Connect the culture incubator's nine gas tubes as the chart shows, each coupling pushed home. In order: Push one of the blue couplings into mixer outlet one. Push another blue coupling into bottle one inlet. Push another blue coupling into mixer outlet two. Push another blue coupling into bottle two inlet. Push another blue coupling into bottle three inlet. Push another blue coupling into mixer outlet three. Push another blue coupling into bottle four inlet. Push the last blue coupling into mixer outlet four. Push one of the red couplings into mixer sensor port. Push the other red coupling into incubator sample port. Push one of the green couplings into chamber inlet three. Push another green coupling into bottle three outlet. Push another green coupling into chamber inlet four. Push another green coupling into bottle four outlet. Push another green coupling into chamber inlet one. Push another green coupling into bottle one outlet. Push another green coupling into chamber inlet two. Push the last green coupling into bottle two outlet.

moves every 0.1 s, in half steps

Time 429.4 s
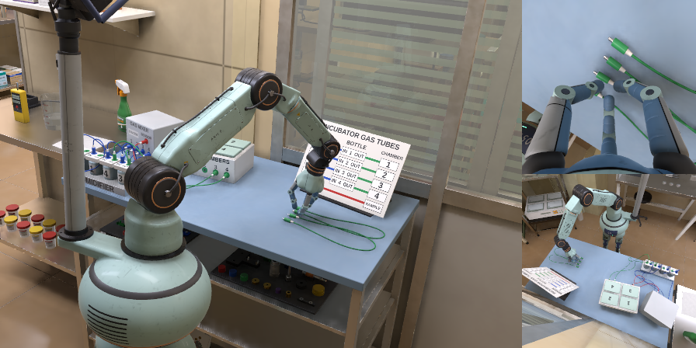C525 R548708648477597512585526454018t500483646i514508646m485509646e506594601

R500486500
R500476500t500494500
R500472500
R500474500
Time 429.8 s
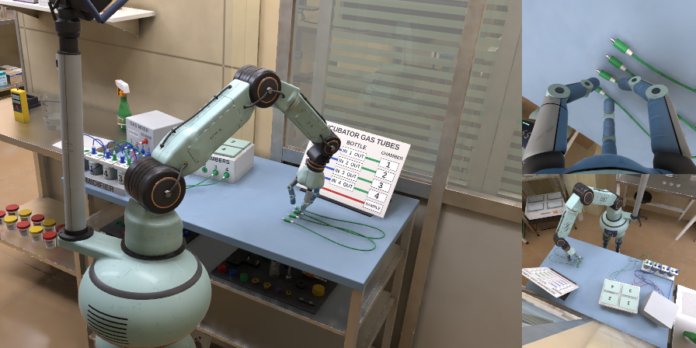C525 R548704648477597512585526454033t500476647i521512647m479513646e505592600

R500478500i501500500
R500488500
R500494500
hold
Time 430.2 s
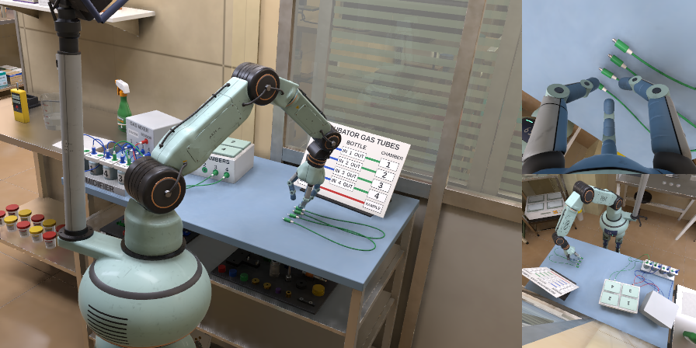C525 R548701648477597512585526454034t500475647i522512647m478513647e504590599

hold
Rt500505500i495497500m504497500
hold
Rt500505500
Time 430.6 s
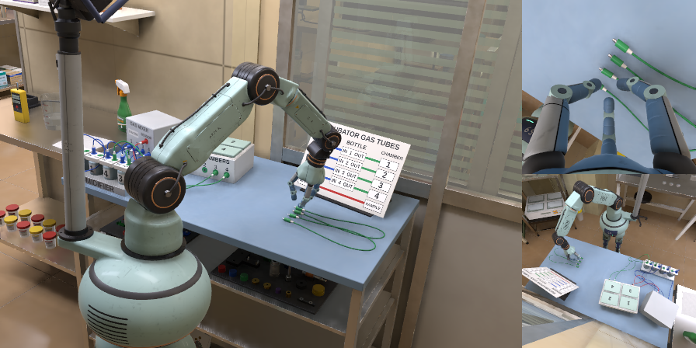C525 R548701648477597512585526454026t500479647i518510647m481511647e504590599

Rt500501500m501499500
Rt500507497i491495496m509495496
Rt500501499i498499499m502499499
Rt500508497i490495495m510495496
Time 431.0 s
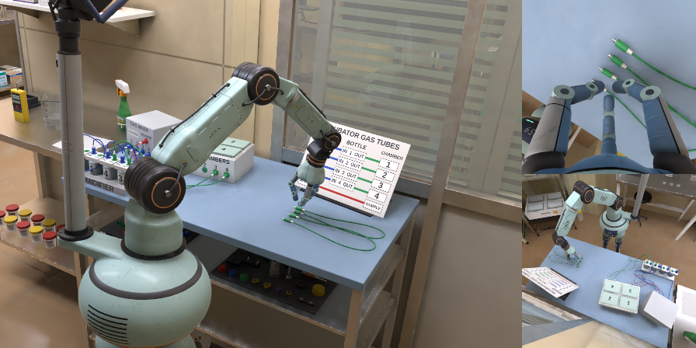C525 R548701648477597512585526454015t500484645i513507645m486508645e504590599

R500502500t500512495i486492492m514492492
R500508500t500514493i483490489m516491490
R500520500t500494503i508504504m493504504
R500528500m491506506
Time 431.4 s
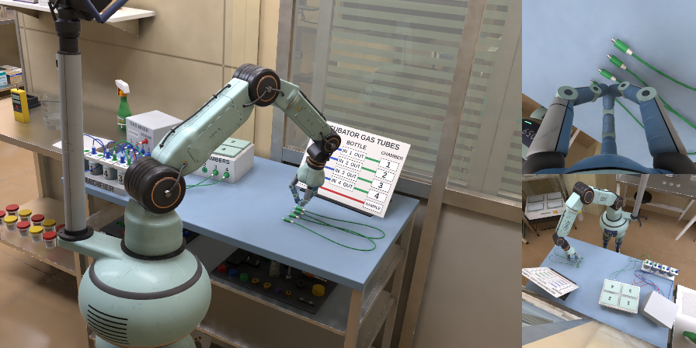C525 R548703648477597512585526454004t500488644i508504642m491505643e505591599

R500532500
R500528500
R500516500
hold
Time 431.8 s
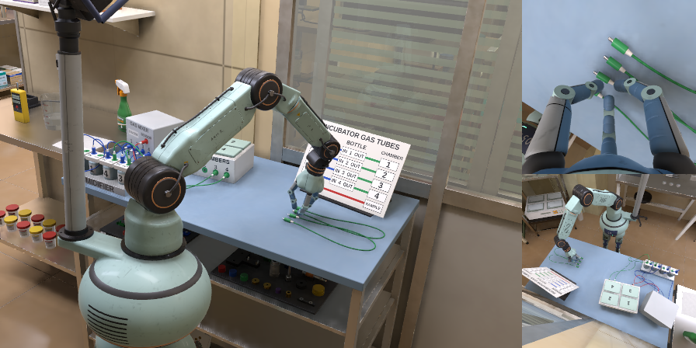C525 R548708648477597512585526454019t500482646i515508646m485509647e506594601

hold
hold
R499502501500498500500
R494506503
R493508504500496500500
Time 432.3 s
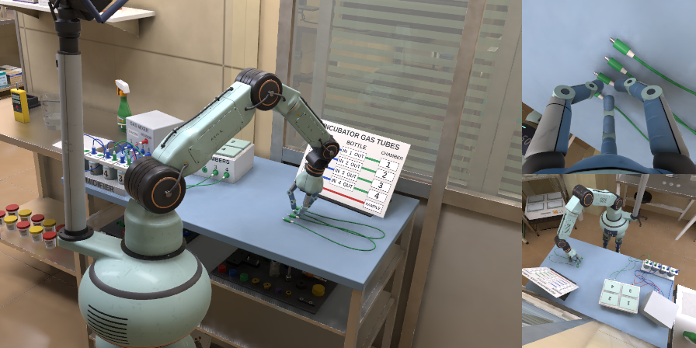C525 R547709648477597512586526455019t500482646i515508646m485509647e506595601

R493508504
R493508504500496500500
R493508504
R493508504500496500500
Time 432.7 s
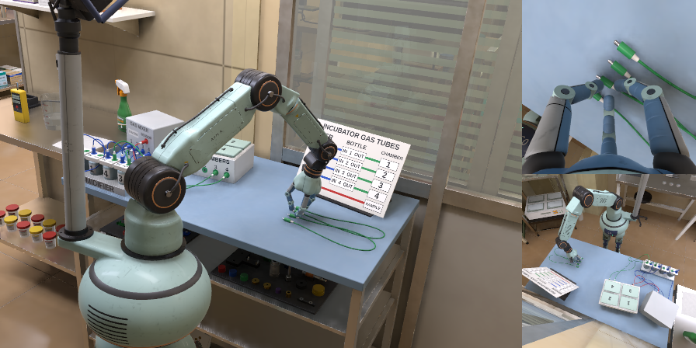C525 R545711649477597511587526458019t500482646i515508646m485509647e506595602

R493508504
R493508504500498500500
R494508503
R497508500
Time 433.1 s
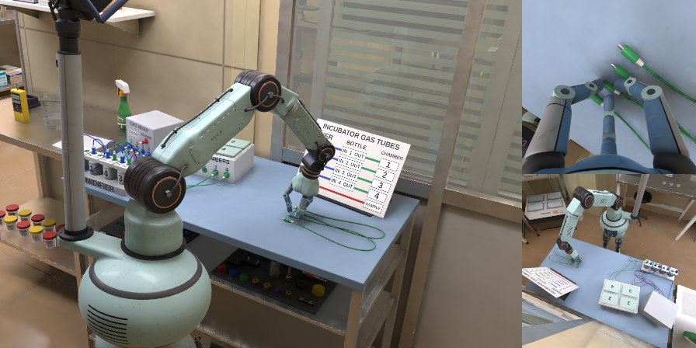C525 R544712650477597511588526459019t500482646i515508646m485509647e506596603

R500506500
R501506499
R500506500
R500508500
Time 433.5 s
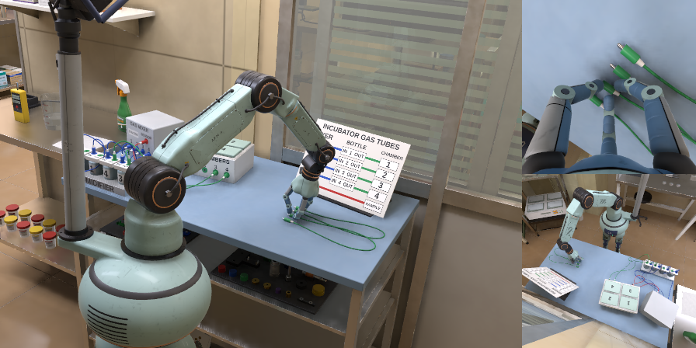C525 R544714650477597511588526459019t500482646i515508646m485509647e506597603

R500508500
R500508500
R500500500
R500498500i501501501
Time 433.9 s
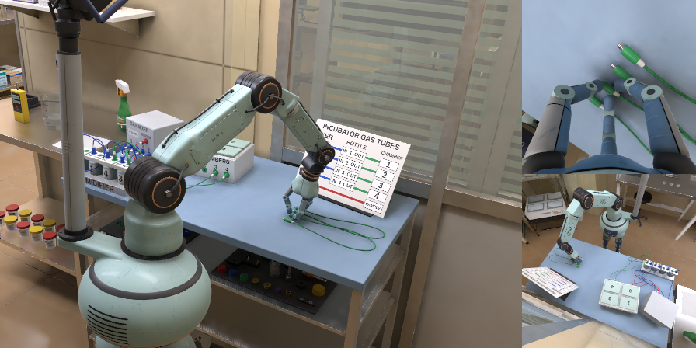C525 R544714650477597511588526459019t500482646i515508646m485509647e507597603

Rt500499501
hold
hold
hold
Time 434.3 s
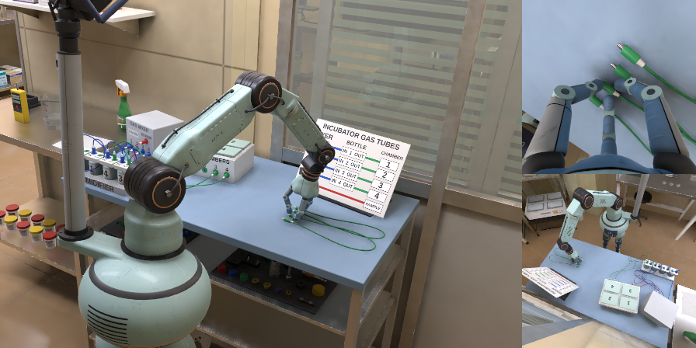C525 R544714650477597511588526459020t500482647i516509647m485509647e507597603

R500504500
R500508500
R500508500
R500506500500498500500
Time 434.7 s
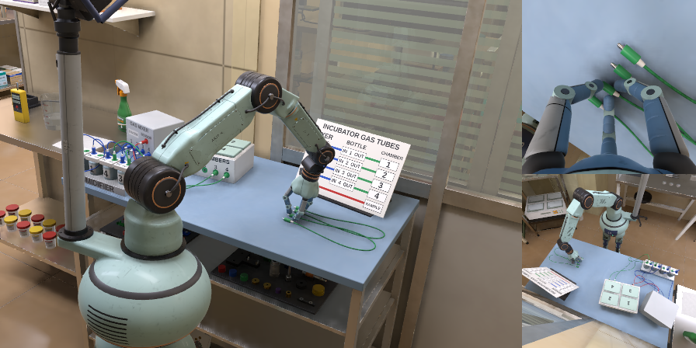C525 R544714650476597511588526459020t500482647i515509647m485509647e507598603

R499506501
R496506501500500500500
R494506503
R494506503
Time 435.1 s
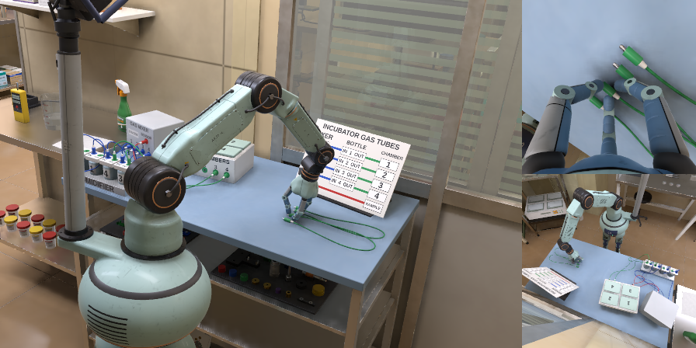C525 R543714650476596511588526460020t500482647i515509647m485509647e506597603

hold
R500506500
hold
Rt500501500
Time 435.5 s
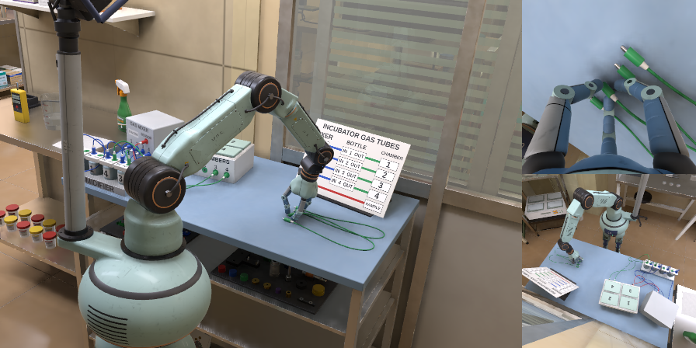C525 R543715650476596511588526460020t500481647i516509647m485509647e506597604

Ri496498500m505498500
hold
Ri495497500m505497500
Ri495497500m500500499
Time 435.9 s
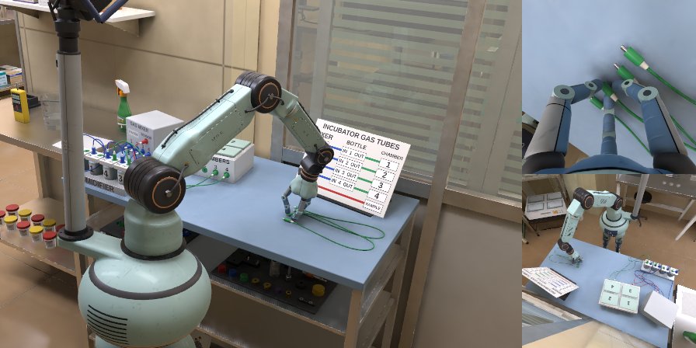C525 R543714650476596511588526460015t500481647i512507647m487507647e506597604

Ri495497500
Rt500506498i494497497m507496497
R500504500t500507497i494497496m510494496
R500496500
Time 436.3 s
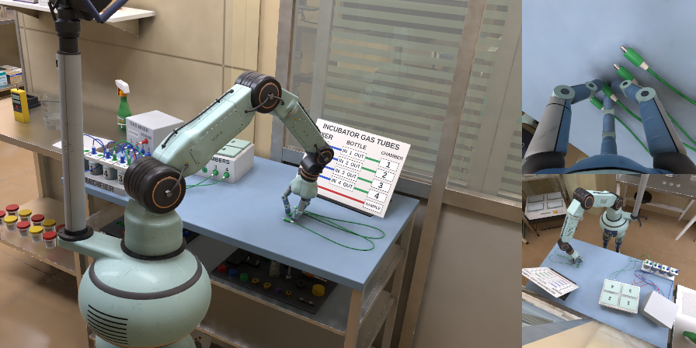C525 R543714650476596511588526460013t500482647i511506647m488507647e506597604

R500486500t500507497i493496495m510495495
R500472500t500507497i491496495m510495495
R500464500i489496494m511495494
R500474500t500506498i488495494m512494494
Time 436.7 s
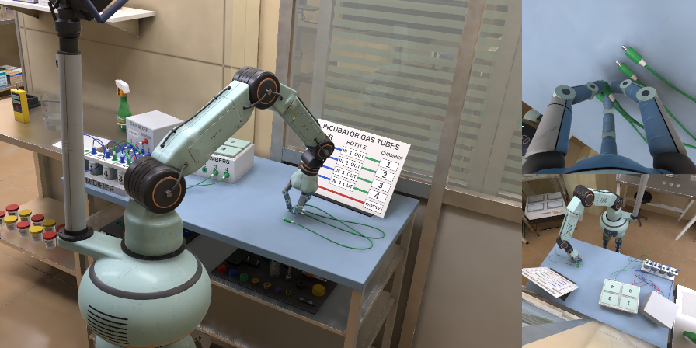C525 R543708650476597511588526460010t500484646i511505646m489506646e505594602

Rt500507497i487495493m513494493
Rt500508496i486494492m514493492
Rt500509496i485494492m515493492
R499498501i484494491m516492491
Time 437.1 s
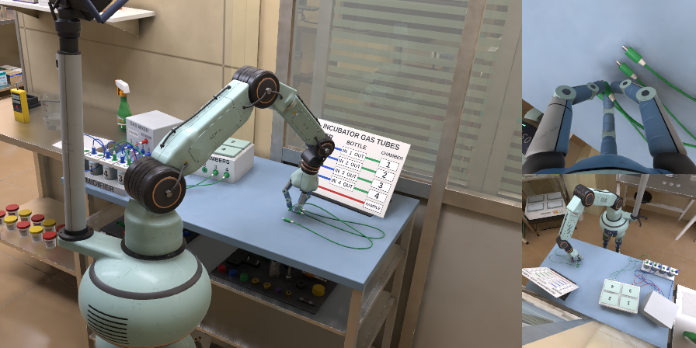C525 R543708650476597511588526460009t500485645i510505646m489506646e504594602

R493486507500504500500t500510496i483493490m517492490
R485472513503510500500t500510495i482493489m518491489
R475460520503516500500t500511494i481492488m519491488
R466452526503518500500t500512494i480492487m520490487
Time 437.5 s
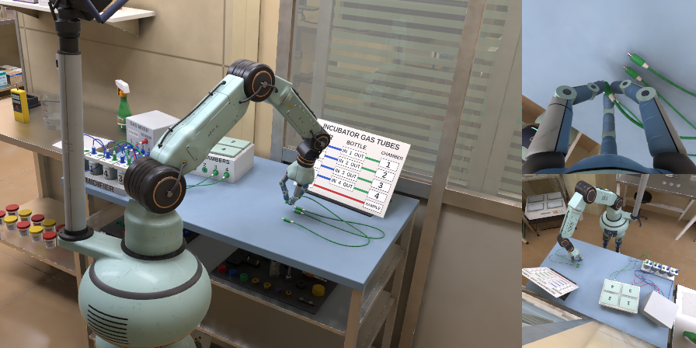C525 R539701654478596515584527453009t500486645i510505646m490506646e501589601

R452448540504524501500i479491486m521490486
R438450551506530503500t500513493i478491485m522489485
R424462563506532503500i477490485m523489485
R417476567506532503500t500514492i476490484m523489484
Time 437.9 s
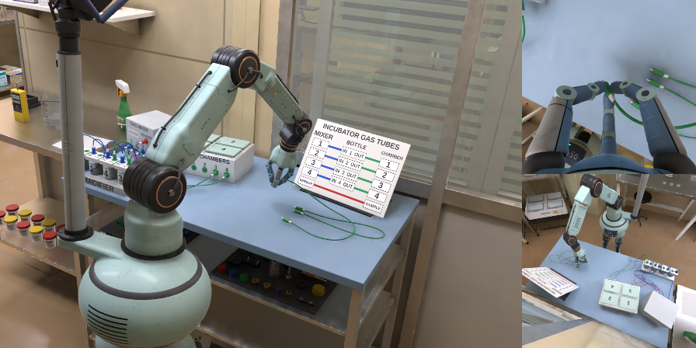C525 R525692666481595523571530437008t500486645i510505646m490506646e491580602

R416490566507530504500t500515492i475490483m524488483
R414498567509530503500i475489482m525488482
R414504564509532503500t500516491i474489481m526487481
R411506564509532503500
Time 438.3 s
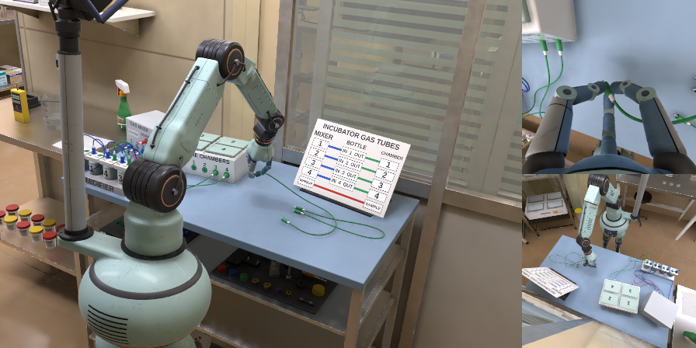C525 R506692680485593532554535423008t500486645i510505645m490506646e480577605

R411510561509530503500
R408512561509530503500
R407512557510530504500
R407512554511530503500
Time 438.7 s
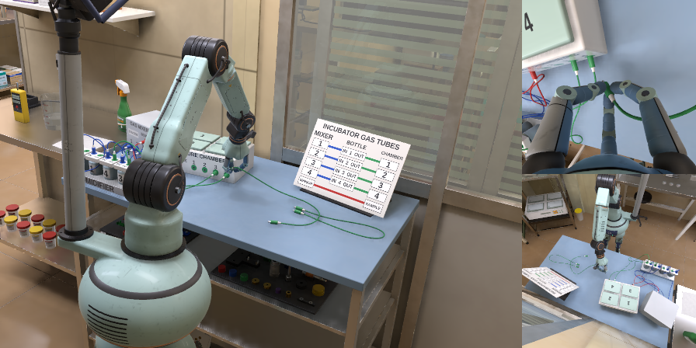C525 R486694694491591541534542416008t500486645i510505645m490506646e470576610

R404512554516530501500
R406510553517530500500
R403508547520532497500i473490481m527488481
R401506543523532494500
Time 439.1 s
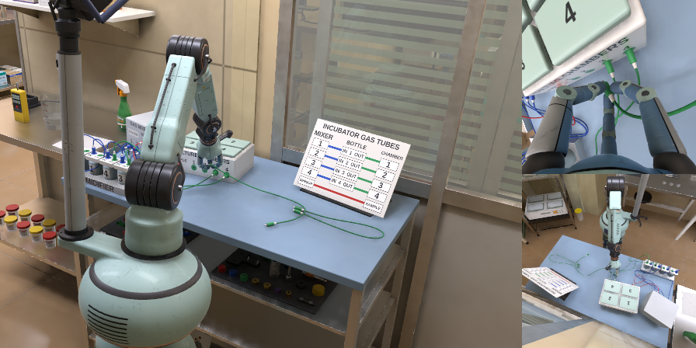C525 R465697705503584554515553416008t500487645i509505645m490506646e458577615

R407508534527532493500
R415512532530530490500
R429524523531528489500
R449536514530528487500
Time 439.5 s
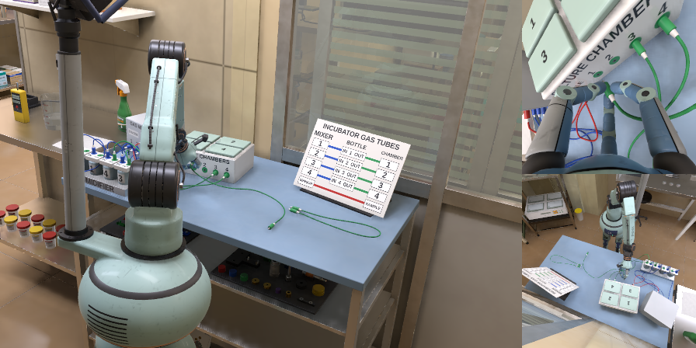C525 R449700711523570567501569428008t500487645i509505645m490506646e443582621

R465536510527526487500
R477530509524522487500
R486526509521516490500
R493520507517512491500
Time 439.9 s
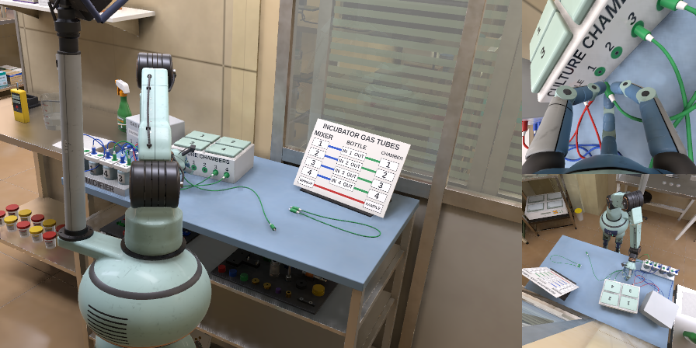C525 R445706713538556573497580440008t500487645i509505645m490506646e433593628

R496514504511510494500t500515492i473490480m528488480
R496508504508506497500
hold
hold
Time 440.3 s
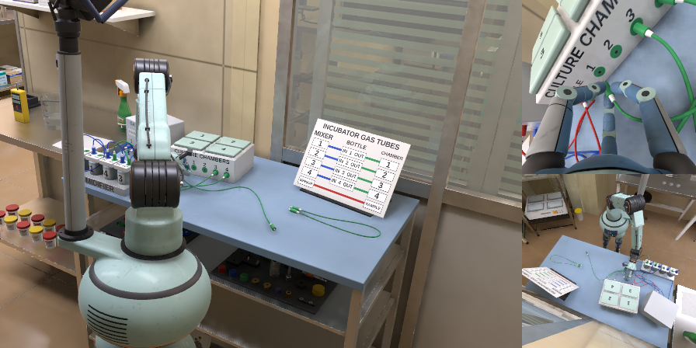C525 R445708714542552574496583444008t500487645i509506645m490506646e430598631

hold
R501502501
R503502506
R506504508501500499500
R507504510t500514492m528489480
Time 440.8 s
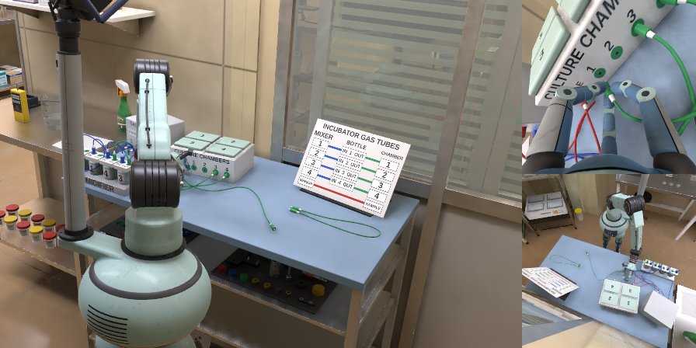C525 R445708715542551575497583445008t500487645i509506645m490506646e430598631

R504504510
R504502510
R504502510
R504504510
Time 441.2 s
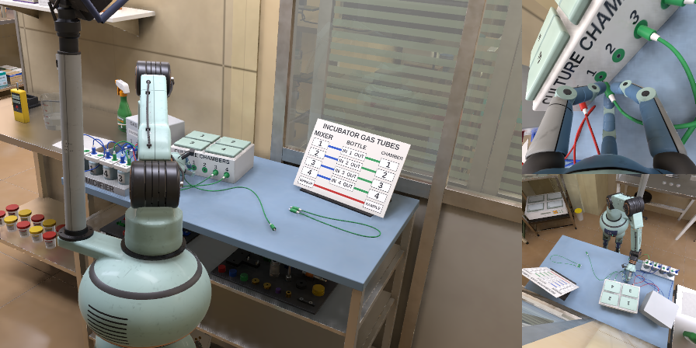C525 R447709717542551575497583445008t500487645i509506645m490506646e431600632

R504504510501498499500
R504500510
R506500508t500513493
R504500507
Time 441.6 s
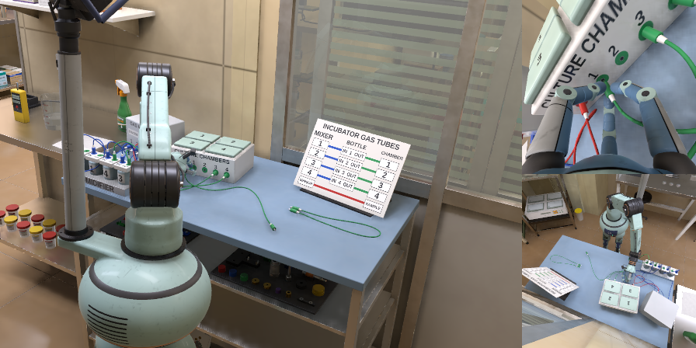C525 R447709719542550575498584445008t500487645i509506645m490506646e432601633

R504500507
R504500507
R504502507i472490480
R506504508
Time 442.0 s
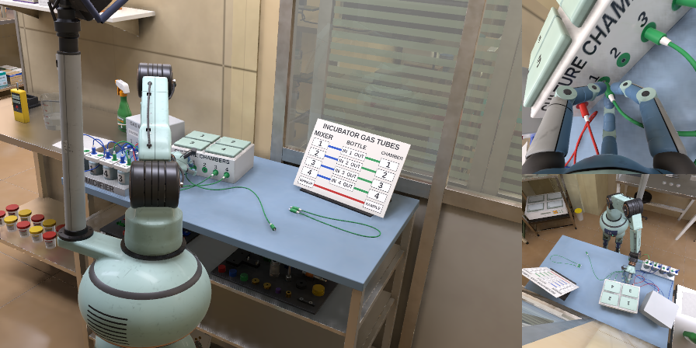C525 R448709720542550576498584445007t500487644i509506645m490507646e432601633

R506504508
R507506510
R507506513
R509506514t500511495
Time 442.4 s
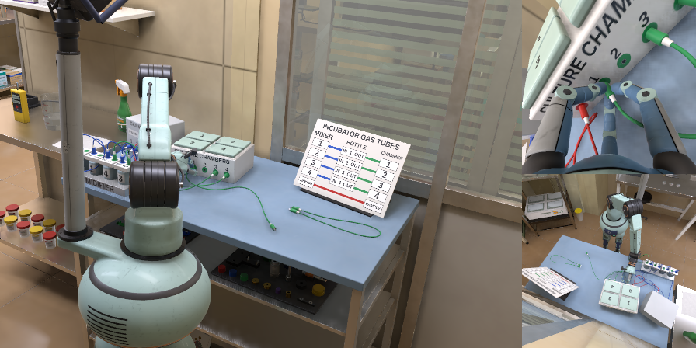C525 R448709721542550576498584445007t500488644i509507645m491507646e432602634

R509506514
R509506517
R510506518
R511506520t500514492i477484482m524483481
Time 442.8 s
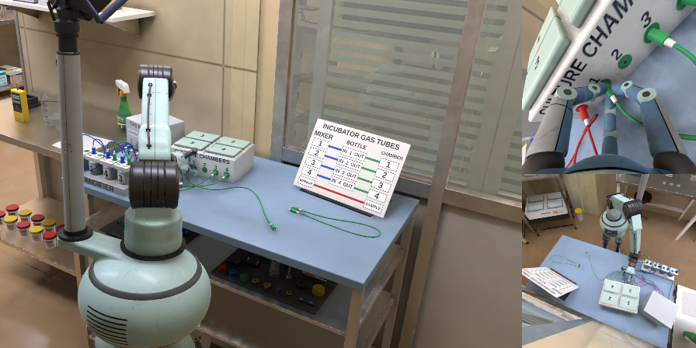C525 R449709722542550576498584446008t500488644i509508645m491508646e433603634

R510506518
hold
hold
R506504508t500513494i477486484m523484483
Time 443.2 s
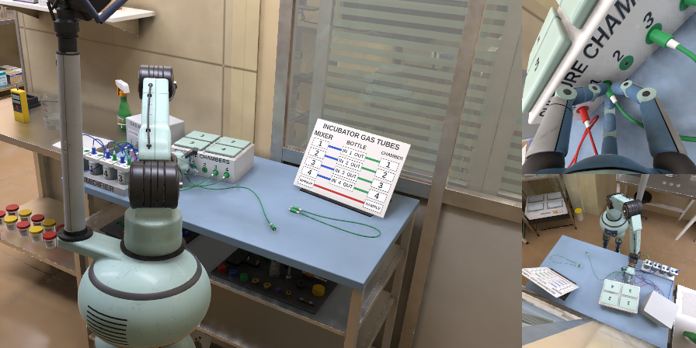C525 R449709722542550576498584445007t500489643i509507645m490508646e433603634

R503504503t500511495i480487486m521486485
R501502499t500510495i481488487m520487486
R500502494t500510495i482490488m519488488
R500502494t500510495i483491489m518489488
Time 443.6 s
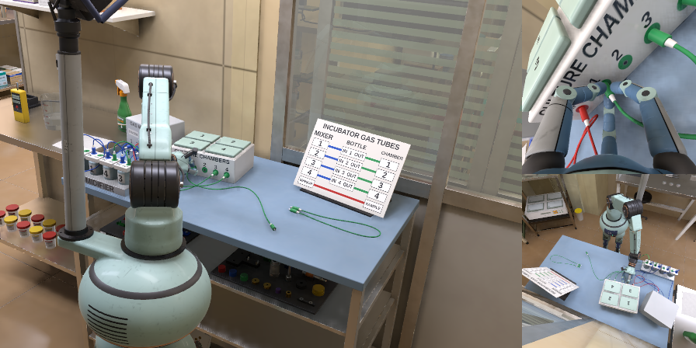C525 R449710722542550576498584446008t500487644i510505645m490506646e433602634

Rt500510495i484492490m517491489
hold
Rt500510495i484493491m517492490
Rt500508497i488495494m513494493
R500500500t500503499i496498498m504498498
R501500501t500499500i501500500m499500500
Rt500497500i503501500m497501500
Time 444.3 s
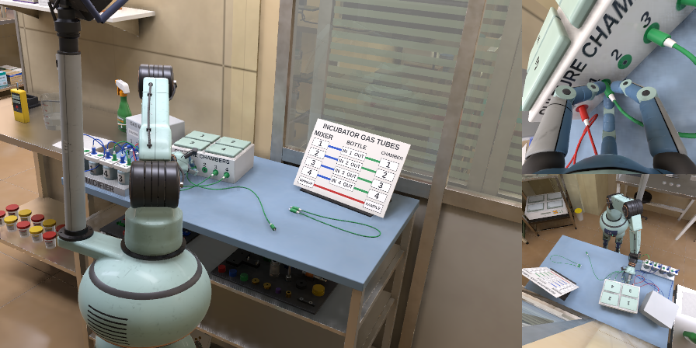C525 R449710722542550576498584446011t500485645i511506646m488507647e432602634

Rt500495500i504502500m496502500
R500502500t500492501i507505500m493504500
R499500499t500491502
R497498494t500490502m496503500
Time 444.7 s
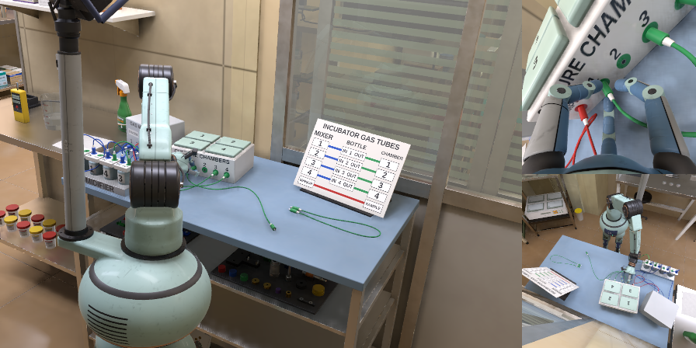C525 R449710721542550575498584445024t500480645i517510646m482510647e432602634

R496496490t500491502
R493492487t500492502
R491486486t500496502
R489476486t500505500
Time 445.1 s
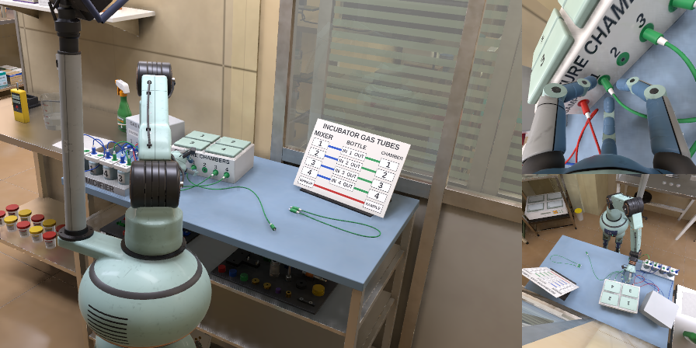C525 R447707718542550576498584445032t500471647i519511646m481511647e432600632

R487468487
R490470490491490494500t500506499
R493472490483478489500
R499470490476468485500
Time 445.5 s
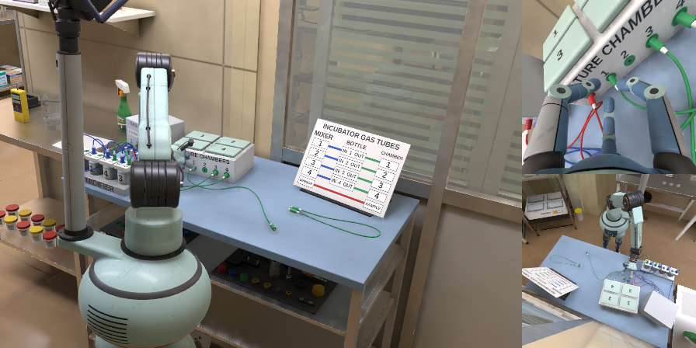C525 R445701716537554575509579439028t500478647i519511646m481511647e432593628

R501464487470460482500t500501500
R513464482469454478500
R521468476466450475500
R532474470464446473500
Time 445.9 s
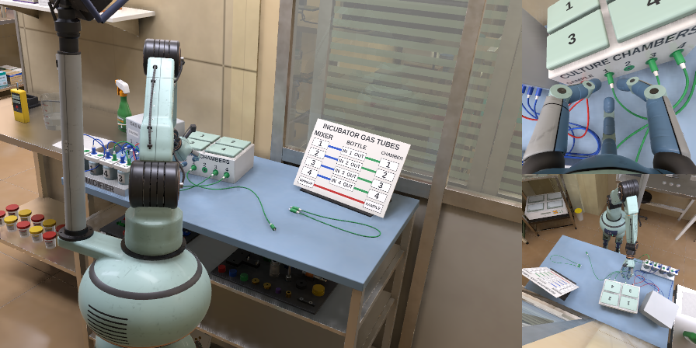C525 R447694711522567571545558432027t500478647i519511646m481511647e440581620

R538478464466444472500
R544484456467444473500
R548486452469444475500
R553492449470442476500
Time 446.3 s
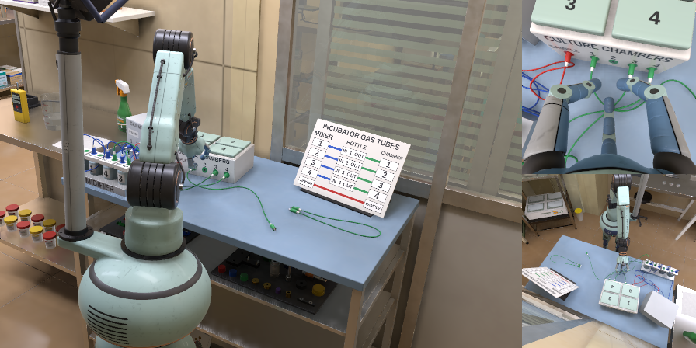C525 R457691701509579560580530448027t500478647i519511646m481511647e449573612

R558494445470442476500
R560496439470440476500
R562498437473440479500
R562500437474440480500
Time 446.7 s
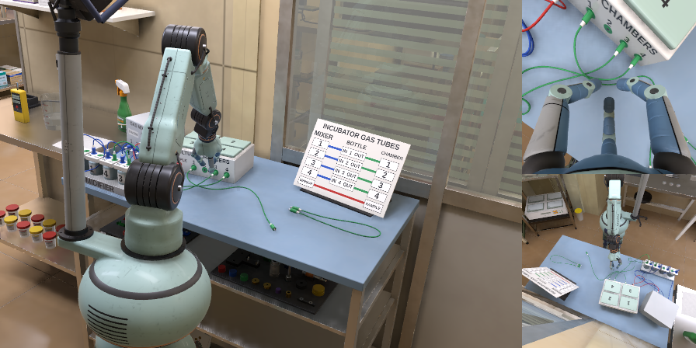C525 R469690688500589545599507486027t500478647i519511646m481511647e457569605

R563502433474438480500
R566502430476436482500
R566502433477436483500
R568502432477436483500
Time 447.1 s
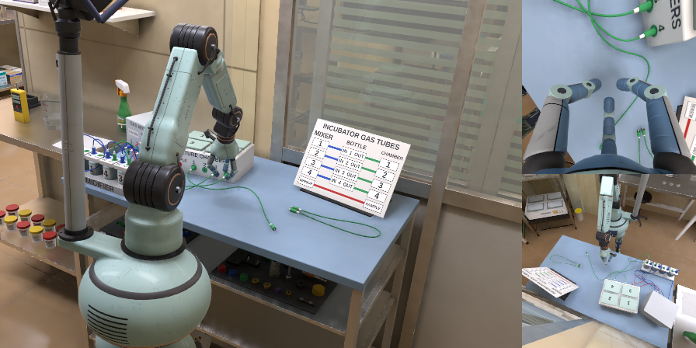C525 R483690672495596528594495534027t500478647i519511646m481511647e464567601

R566504430477436486500
R566506430476436487500
R568508432477436489500
R566510433479434490500
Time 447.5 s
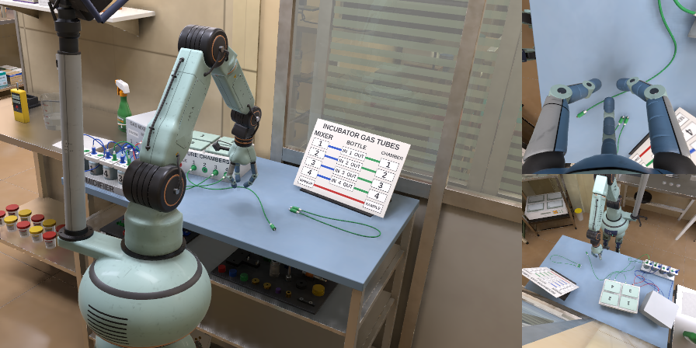C525 R498692657495599509567496575027t500478647i519511646m481511647e470567598

R565512435479434490500
R565516437477434492500
R560520442477436494500t500504500i497498500m503498500
R558530447476436496500t500504498i496498498m505497498
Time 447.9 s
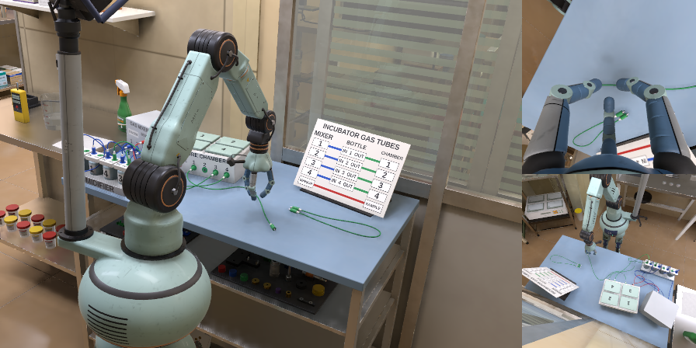C525 R512695642499600492523508597024t500480647i518510646m482510647e476570598

R549536456477438497500t500503500i497499500m503498500
R541542464482444499500t500504499i495497498m505497498
R531542474486452500500t500500501i500500501m500500501
R521538481487460501500t500503499i496497498m505497498
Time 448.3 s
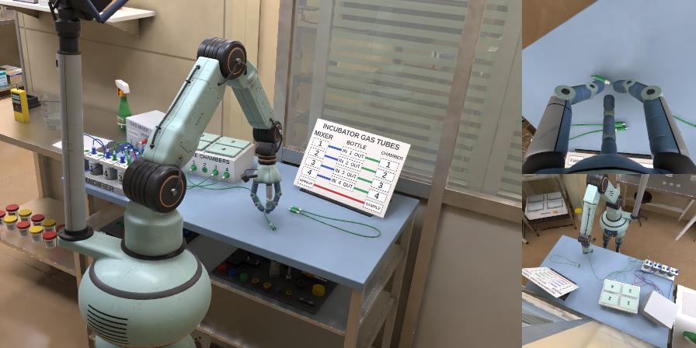C525 R520704634505598480483521596017t500483646i514508645m486508646e482575603

R515532487489468500500t500498501i502501501m498501501
R510526490492476500500
R507518493494484500500t500498501
R503508497497492500500i501501501
